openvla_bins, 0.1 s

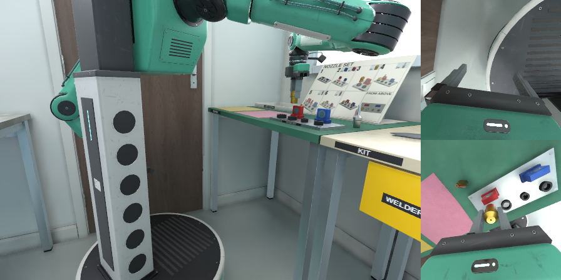R 355 -188 889, 0 97 25, 7 24 -97, 31. L -367 320 1093, 6 95 31, 58 22 -78, 110. Base. Camera 941, 1 -97 -24

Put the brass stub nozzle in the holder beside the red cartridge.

119 135 132 128 128 128 46 128 128 128 128 128 128 255 128 128 128
